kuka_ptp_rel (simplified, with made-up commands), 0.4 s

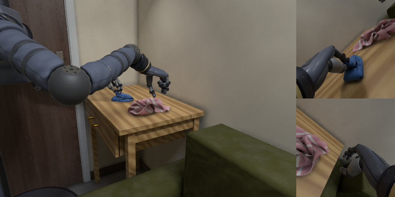R joints 50 52 -51 108 39 -63 42, 609 -237 933, 21 3 -98, 97 14 21, 35, tips 15 22 124, 24 72 125, 6 71 125, -10 40 66, -21 39 60. L joints 6 34 -23 117 17 -40 19, 544 157 852, 48 -19 -86, -80 32 -51, 0, tips 15 -39 125, 27 -49 125, 8 -53 127, -10 -43 56, -22 -42 51. Torso joints 672. Base. Camera 218 -963 1144, 41 87 -28, 91 -42 0

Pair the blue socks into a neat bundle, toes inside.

R: PTP_REL {A1 0.01, A2 0.01, A3 0.01, A4 0.12, A5 -0.05, A6 -0.09, A7 0.07}
R: GRIP(35.4)
L: PTP_REL {A1 -0.68, A2 0.28, A3 0.19, A4 0.02, A5 -0.11, A6 1.31, A7 -0.19}
L: GRIP(31.4)
L: SET_thumb({thumb_x -4.0, thumb_y 51.4, thumb_z 15.3})
L: SET_index({index_x 4.6, index_y -35.5, index_z 7.0})
L: SET_middle({middle_x 3.1, middle_y -37.2, middle_z 8.5})
L: SET_ring({ring_x 0.2, ring_y 1.9, ring_z 7.6})
L: SET_little({little_x 0.2, little_y 1.4, little_z 6.6})
